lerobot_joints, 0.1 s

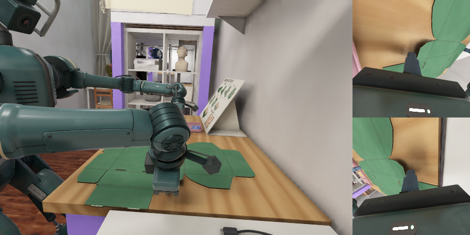R joints 83 43 -86 69 -64 75 -160, 568 -205 26, 0 55 -84, 0 -84 -55, 0. L joints 82 42 -83 68 -66 77 -158, 566 201 24, -2 -53 -85, 0 -85 53, 0. Torso joints 264. Base. Camera 590 -614 285, -3 97 -23, 100 4 5
{"right_j1.pos": 83.4, "right_j2.pos": 43.5, "right_j3.pos": -85.9, "right_j4.pos": 68.6, "right_j5.pos": -63.5, "right_j6.pos": 74.5, "right_j7.pos": -160.0, "right_grip.pos": 0, "left_j1.pos": 82.1, "left_j2.pos": 42.3, "left_j3.pos": -83.4, "left_j4.pos": 68.2, "left_j5.pos": -66.0, "left_j6.pos": 76.8, "left_j7.pos": -158.4, "left_grip.pos": 0, "t1.pos": 263.8, "forward.pos": 0.0, "left.pos": 0.0, "turn_left.pos": 0.0}

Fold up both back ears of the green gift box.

{"right_j1.pos": 81.9, "right_j2.pos": 42.7, "right_j3.pos": -84.9, "right_j4.pos": 68.3, "right_j5.pos": -62.0, "right_j6.pos": 73.3, "right_j7.pos": -160.4, "right_grip.pos": 0, "left_j1.pos": 80.5, "left_j2.pos": 41.7, "left_j3.pos": -82.4, "left_j4.pos": 68.0, "left_j5.pos": -64.6, "left_j6.pos": 75.6, "left_j7.pos": -159.0, "left_grip.pos": 0, "t1.pos": 264.0, "forward.pos": -0.1, "left.pos": 0.0, "turn_left.pos": 0.0}
